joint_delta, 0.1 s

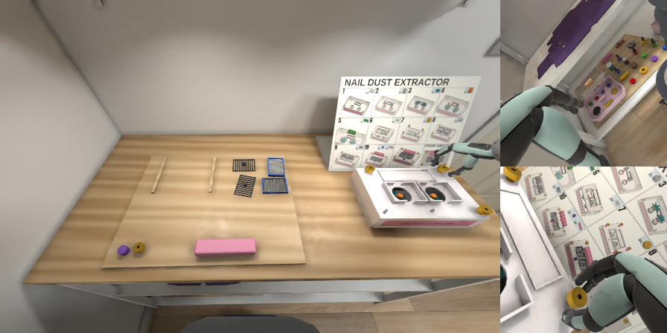R joints 48 84 -42 55 139 -67 -33, 544 -585 881, 0 1 -100, 92 39 0, 33, tips 13 16 104, 20 62 105, 5 63 105. L joints -37 25 -17 82 39 9 -22, 70 331 469, 0 0 -100, -100 0 0, 81, tips 13 10 103, 18 -89 104, 3 -89 105. Torso joints 193. Base. Head 0 38. Camera 175 -2 1310, 66 0 -75, 0 -100 0

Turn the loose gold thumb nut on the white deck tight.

R504493505486510478482501t500499500i500500500m500500500 L500501499500500502500500 B500500500
